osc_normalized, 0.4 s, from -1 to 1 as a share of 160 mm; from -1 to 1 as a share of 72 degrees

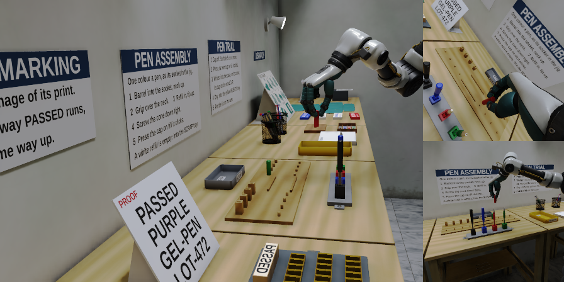R 447 -430 209, 4 -6 -100, 86 -51 6, 5, tips 15 35 124, 23 55 125, 6 56 125, -10 43 56, -22 42 51. Base. Camera 1478 355 394, -62 -76 -20, -77 64 -5

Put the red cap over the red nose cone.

[-0.043, 0.403, -0.026, -0.024, 0.007, 0.002, 1.00, 0.000, 0.000, 0.000, 0.000, 0.000, 0.000, 0.000, 0.000, 0.000, 0.000, 0.000, 0.000, 0.000, 0.000, 0.000, 0.000, 0.000, 0.000]
